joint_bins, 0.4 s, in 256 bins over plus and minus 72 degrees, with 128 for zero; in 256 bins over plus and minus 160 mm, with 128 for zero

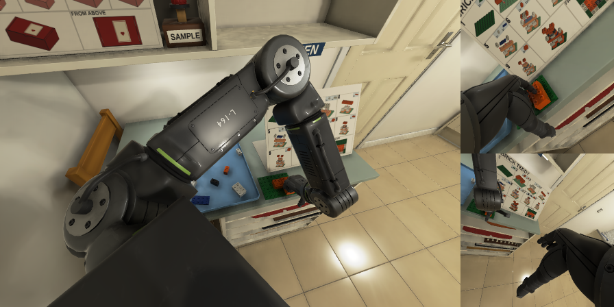R joints 4 98 29 142 101 -72 35, 351 -241 295, 0 0 -100, 92 39 0, 81, tips 13 -10 103, 18 89 104, 3 90 105, -11 90 102, -24 88 86. L joints 112 0 -135 108 83 -76 159, 449 60 39, 1 0 -100, -57 -82 0, 49, tips 13 2 104, 13 -82 105, 5 -37 62, -8 -34 55, -19 -33 48. Torso joints 633. Base. Head 43 49. Camera 110 51 541, 48 45 -75, 68 -73 0

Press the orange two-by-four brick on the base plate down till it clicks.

127 130 128 127 128 130 128 255 128 128 128 128 128 128 128 128 128 128 128 128 128 128 128 125 126 126 125 126 129 129 155 128 128 128 128 129 128 128 128 128 128 128 128 129 129 131 128 128 128 128 128 128
